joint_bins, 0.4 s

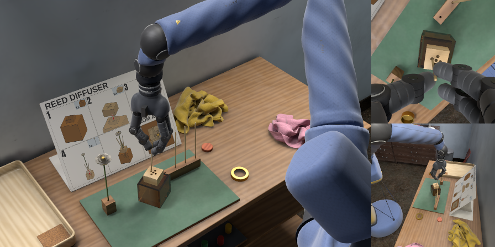R joints -13 127 7 118 -58 32 -42, 583 -517 220, -1 14 -99, -100 7 2, 0, tips 0 -8 175, 15 9 176, -15 17 178. Torso joints 579. Base. Camera 203 582 1263, 19 -75 -64, -97 -24 0

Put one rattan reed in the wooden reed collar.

126 128 128 128 129 126 129 0 128 128 128 128 128 128 128 128 128 128 128 128 128
